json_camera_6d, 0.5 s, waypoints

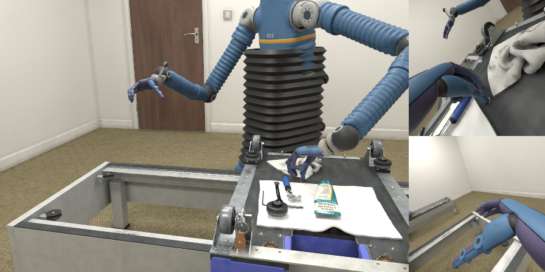R -261 -182 1590, 23 68 -70, -96 1 -30, 116, tips 15 -27 139, 23 111 142, 6 111 142, -11 111 137. L 357 150 1295, -21 89 41, 78 41 -47, 20, tips 14 -24 144, 24 -59 142, 6 -59 142, -9 -32 70. Camera 517, -2 -96 -27
{"right": {"position": [-0.261, -0.182, 1.590], "rotation": [0.191, -0.736, -0.650, -0.955, 0.013, -0.296], "gripper": 0.116, "thumb": [0.015, -0.027, 0.139], "index": [0.023, 0.111, 0.142], "middle": [0.006, 0.111, 0.142], "ring": [-0.011, 0.111, 0.137]}, "left": {"position": [0.357, 0.150, 1.295], "rotation": [0.588, -0.225, 0.777, 0.781, 0.406, -0.474], "gripper": 0.020, "thumb": [0.014, -0.024, 0.144], "index": [0.024, -0.059, 0.142], "middle": [0.006, -0.059, 0.142], "ring": [-0.009, -0.032, 0.070]}}

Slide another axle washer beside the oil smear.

{"right": {"position": [-0.261, -0.183, 1.590], "rotation": [0.191, -0.737, -0.648, -0.955, 0.013, -0.296], "gripper": 0.116, "thumb": [0.015, -0.027, 0.139], "index": [0.023, 0.111, 0.142], "middle": [0.006, 0.111, 0.142], "ring": [-0.011, 0.111, 0.137]}, "left": {"position": [0.319, 0.145, 1.332], "rotation": [0.687, -0.208, 0.696, 0.702, 0.439, -0.562], "gripper": 0.019, "thumb": [0.015, -0.025, 0.144], "index": [0.024, -0.059, 0.142], "middle": [0.006, -0.059, 0.142], "ring": [-0.009, -0.032, 0.070]}}
